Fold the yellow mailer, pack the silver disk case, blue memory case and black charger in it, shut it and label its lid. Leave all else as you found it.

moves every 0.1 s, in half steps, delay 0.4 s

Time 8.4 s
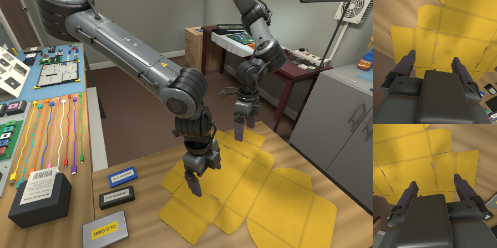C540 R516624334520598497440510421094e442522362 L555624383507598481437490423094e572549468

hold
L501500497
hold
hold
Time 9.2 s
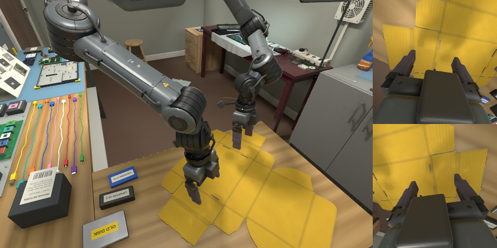C540 R516633334520598497440510421094e442529361 L555633383507598481437490423094e572556468

R500514494 L501514497
R498508501500502500500 L501508496498502501500
R485508512500510500500 L506506494498512501500
R472508524502522499500 L513506487498524501500
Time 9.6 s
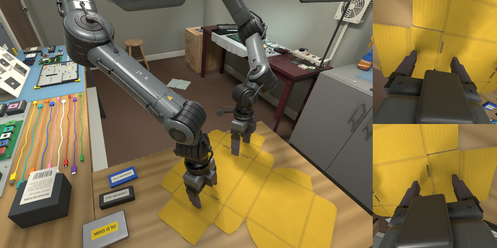C540 R516643335520598498440510421080e447534366 L554643384507598481437490423081e570558468

R465508533504528499500 L516508484498528501500
R466508537504530499500 L514508487498528501500
R467508539502530499500 L512508485496530501500
R469508540504528499500e456510494 L512506485497530503500
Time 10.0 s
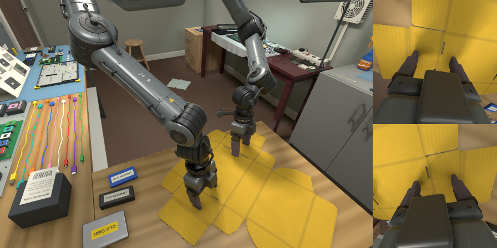C540 R515644335519598495435509425080e443536366 L556644382506598482432491427080e570557467

R470508542504528499500 L511508483497530503500
R472508541504530499500 L510508480496530501500
R473508543504530499500 L507508483498530501500
R476508542504528499500 L503508484498528501500
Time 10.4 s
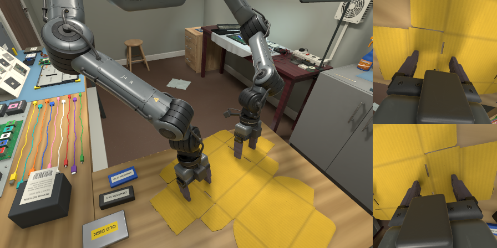C540 R508644341518598490420509440080e432538363 L559644379502598481418491443080e572554463

R483508529504518499500 L501506489496518501500
R492502513 L499502496
R497474497502502499500 L502474495
R502446476498500501500 L512448485498498501500e520478497
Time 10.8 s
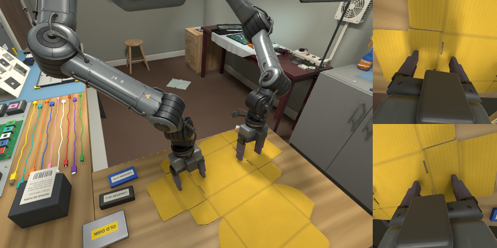C540 R504644349516598487410510458080e425541364 L561644375498598482408491462080e571551457

R513452440494498502500 L533454459496496495500
R520480415492496503500e533474491 L549478441493494492500
R519494407490494501500e542478494 L553492438493492492500
R516494412488496502500e542482498 L552494442495492491500
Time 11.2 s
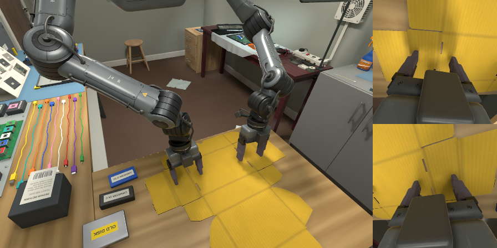C540 R502642351516598487408510463080e424541364 L561642374497598481406490467080e572550457

R509496446 L531496462497494492500
R503498484498498501500 L509500489499498496500
hold
L499502504
